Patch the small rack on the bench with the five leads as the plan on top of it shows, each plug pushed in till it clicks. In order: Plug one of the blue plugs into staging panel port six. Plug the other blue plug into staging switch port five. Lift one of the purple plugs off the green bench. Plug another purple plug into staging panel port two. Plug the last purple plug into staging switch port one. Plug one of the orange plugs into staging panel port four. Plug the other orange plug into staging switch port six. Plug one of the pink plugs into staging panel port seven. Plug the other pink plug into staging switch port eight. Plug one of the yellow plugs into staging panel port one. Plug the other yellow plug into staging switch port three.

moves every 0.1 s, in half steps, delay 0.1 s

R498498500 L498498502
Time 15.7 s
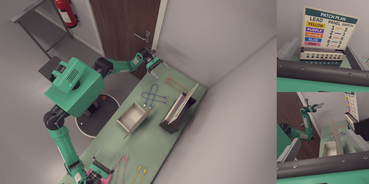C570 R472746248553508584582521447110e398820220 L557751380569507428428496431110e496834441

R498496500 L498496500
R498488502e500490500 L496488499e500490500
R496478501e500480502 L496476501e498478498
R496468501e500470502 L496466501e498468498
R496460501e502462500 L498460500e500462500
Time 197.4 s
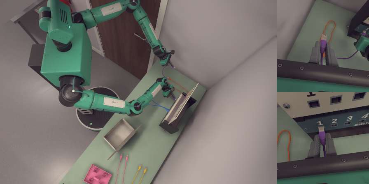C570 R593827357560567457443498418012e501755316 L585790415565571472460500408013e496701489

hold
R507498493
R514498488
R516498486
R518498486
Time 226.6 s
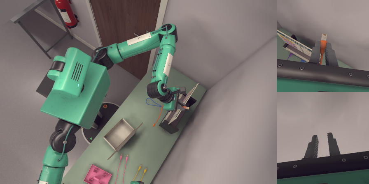C570 R533706202595532498502500600022e400712162 L566696297573565481476499403012e548675397

L488502472
L492500487
hold
hold
hold
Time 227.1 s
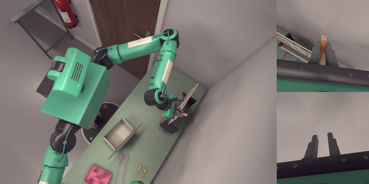C570 R533706202595532498502500600022e400712162 L564697293573565481476499403012e549674392

hold
hold
L497498506
hold
hold
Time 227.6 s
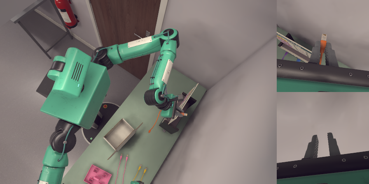C570 R533706202595532498502500600022e400712162 L564697293573565481476499403012e549674393

hold
hold
hold
hold
B497502500
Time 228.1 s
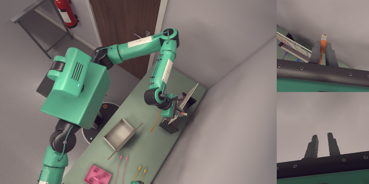C570 R533706202595532498502500600022e400712162 L564697293573565481476499403012e549674393

B491508501
B481515503
B472522504
B464529505
B458534506
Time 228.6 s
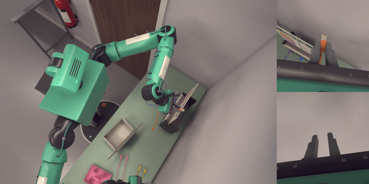C570 R528706213595532499501500600022e394712175 L558697305573565482477500403012e540674408

B453537507
B451539508
B451540508
L500500500 B452539507
B455536507
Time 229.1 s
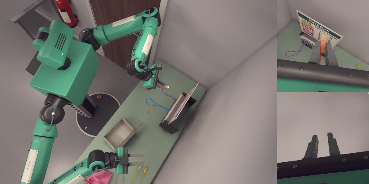C570 R510706248595532501498500600022e380712203 L538697341574565484480499402012e519674439

B460532506
B466527505
B473521504
B483514503
B493506501
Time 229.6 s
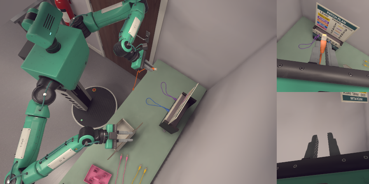C570 R499705269595532503497501600022e371712220 L526697362574565485481499402012e505674459

hold
hold
hold
L491494507500500498500
L490494511
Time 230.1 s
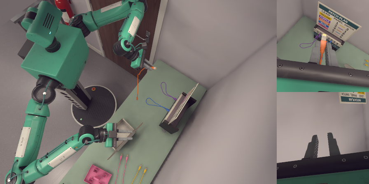C570 R501707267595532503497500600022e370712221 L527697360574565486481500402012e505674459

hold
hold
hold
hold
hold
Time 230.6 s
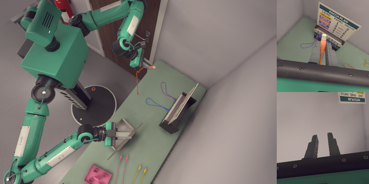C570 R500706268595532503497500600022e370712221 L527697361575565486481500402012e505674459

hold
hold
hold
hold
R516498516 L500522498
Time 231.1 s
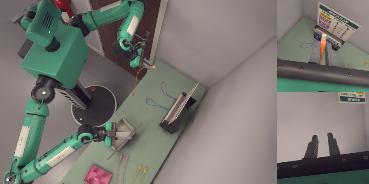C570 R500706268595532503497500600022e370712221 L526697361575565486481500402012e505674459

R536498533 L501546492
R552500546 L503560490500502500500
R561506557 L506562489
R560518575 L501558490
R553534586 L497550492500502500500
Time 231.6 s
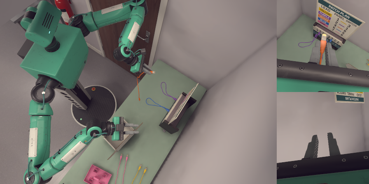C570 R515709281595532503496500600022e396725224 L528712358574565485481500402012e508682456

R536550590 L497540494
R520564592e573556540 L499530496
R502576589e551558537 L498518500
R488582583 L498504502
R475586575497500504500
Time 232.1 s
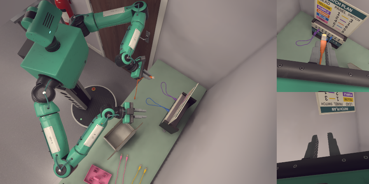C570 R520727305595532503497500600022e414741234 L528720356574565485480500402012e509686455

R466590570497500510500
R459592565494500515500 L498498502
R453596562489498521500e520540533
R449596560488498527500e522532531
R446598555488498531500e523534536
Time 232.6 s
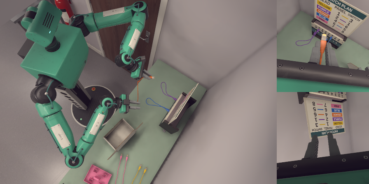C570 R509754323588547501495507600022e419755243 L528720356574565485480500402012e509686455

R442596555488498529500e519538539
R442592553488500527500e517540541
R445588549488500525500e512540542
R447582545491500521500e505540537
R450576541494500513500e495540534
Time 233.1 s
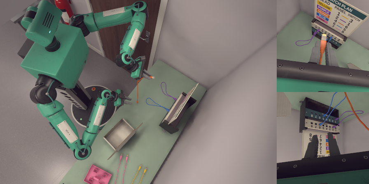C570 R495777335576565496492515599022e423766254 L528720356574565485480500402012e509686455

R456570538497500508540e488540529
R459564537499500504540e483536524
R463556535500500500540
R466552530500500500534
R470548528
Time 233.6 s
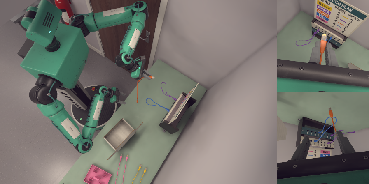C570 R484795345573569495491516598083e418776262 L528720356574565485480500402012e509686455

R472542524
R477536521
R479530519
R482524516
R489514509
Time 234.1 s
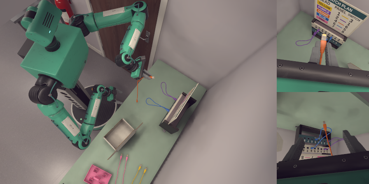C570 R478806352572569495491516598090e413781266 L528720356574565485480500402012e509686455

Re506496497
hold
hold
hold
hold
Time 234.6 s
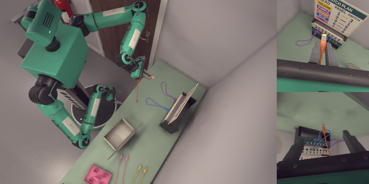C570 R477807352572569495491516598090e414781266 L528720356574565485480500402012e509686455

hold
R498498500 L496496499
hold
hold
hold
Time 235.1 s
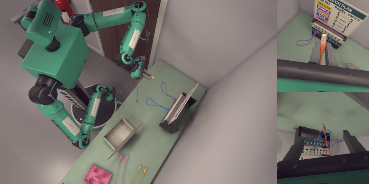C570 R477807352572569495491516598090e414781266 L528720356574565485480500402012e509686455

R516512500500500500460
R536524501500502498460
R546530502498504498460
R546530502498504498479
R546528502500504498500
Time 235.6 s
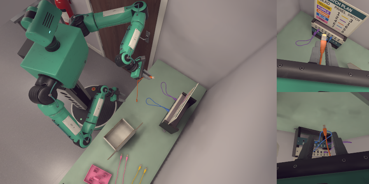C570 R487813352573568493494517598040e416782269 L528720356574565485480500402012e509686455

R542524502500504498500e520498513
R538522501
R536518503
R534514501500502500500
R530512500
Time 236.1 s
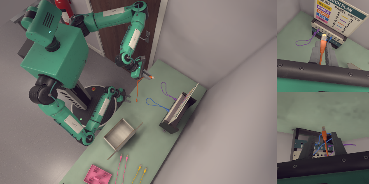C570 R498820352573568491496517598040e421782272 L528720356574565485480500402012e509686455

R524508501
R520506501
R510502499
hold
hold
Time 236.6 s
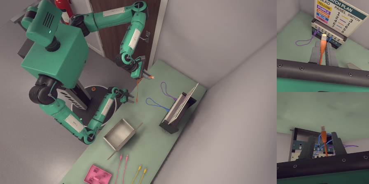C570 R503821352573568491497517598040e422782274 L528720356574565485480500402012e509686455

R508502501500498500500
R516506500500496500500e514492500
R518506500e516490500
R518506500500498500500
R514504502500496500500
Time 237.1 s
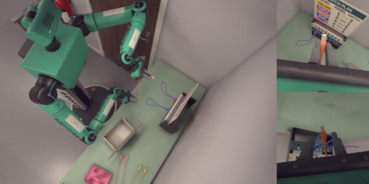C570 R507823352573568492494517598040e425780274 L528720356574565485480500402012e509686455

R512504502
R512504502
R510502501500498500500
R506500501
hold
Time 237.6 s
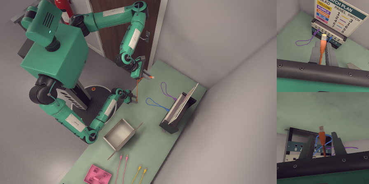C570 R511824352573568494492517598040e426780274 L528720356574565485480500402012e509686455

R498498500
R498498500500500498460
hold
hold
hold
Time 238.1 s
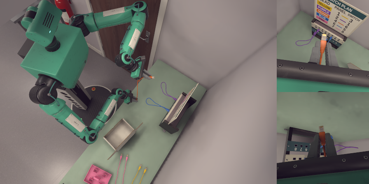C570 R511824352574567494492517598012e426780274 L528720356574565485480500402012e509686455

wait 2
R498476500496496501500 L506514515500500502500
R498452498487490504500 L516530530501502504500
R500438498472480510500e548458487 L526544546501504504500
R502432498460470515500e566442489 L533554555501506506500
R505426497449460517500e574428492 L540566564501506508500
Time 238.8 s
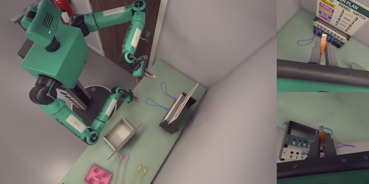C570 R511814352571570492480531593012e435772271 L532727363572567484478500402012e508692466

R509426493441454520500e579418497 L541576568503506510500
R517432490436454521500e578416505 L543582567503508510500
R526442487438454522500e571416510 L544582559503508510500
R534452485443456520500e563416513 L541584552503508510500
R543462484443456518500e556420518 L538584544503508510500
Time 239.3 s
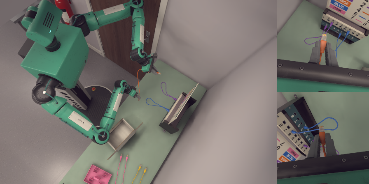C570 R516797349563575480439564547012e454749272 L546750380564575481471500404012e502703485

R547474484445456519500e549426523 L535580535503508508500
R549482483447460519500 L531576526503506508500
R549488483449460517500 L528570516503506506500
R549492485449460517500 L525566510501506506500
R549492485451462515500 L520562503501504506500
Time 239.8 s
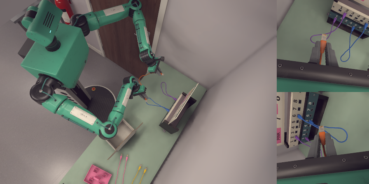C570 R532791344560571464420557479012e466731279 L557773389556580479464500407012e500712488

R549492485453464516500 L518556499501502504500
R547492484455466516500 L515550494502502502500
R546492486458466514500 L511542491502502502500e509516479
R551494485458466512500 L509536491500502502500e509512479
R551498485460468513500 L507528491500502502500
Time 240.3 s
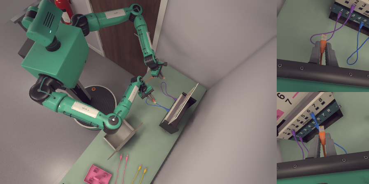C570 R545790340563564456427530438012e472721287 L561786388553582479463500407012e501717484

R550508487462470513500 L501516494
R550518487466474511500e511492536
R540532489477480509500e509508536
R529544492487490504500e502526529 L498496500
R517552492e499538524
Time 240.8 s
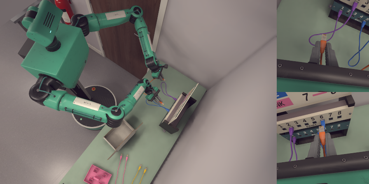C570 R559797337567557453443499418012e474721296 L562790387552583478462499408012e502718483

R507554495e497540522
R501550496
R498546498
R498546500
R498544498
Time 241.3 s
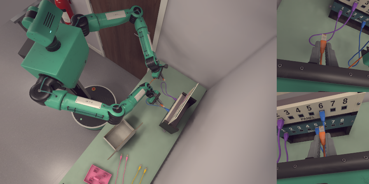C570 R561811336568556453443499418012e473730301 L562790387552583478462500408012e502718483

R498542498
R498540498
R501534496
R501530494
R505524493
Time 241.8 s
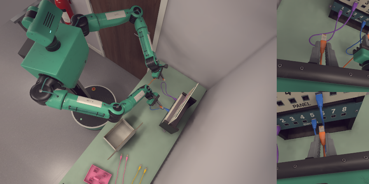C570 R561822336568557453443499418012e472738305 L562790387552583478462500408012e502718483

R507520491
R512512489
R512506489
R507502493
R501498496
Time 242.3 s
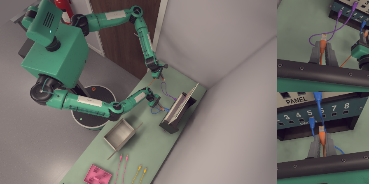C570 R564826334568557453443499418012e471741307 L562790387552583478462500408012e502718483

hold
hold
hold
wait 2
R497498495 L499498496
hold
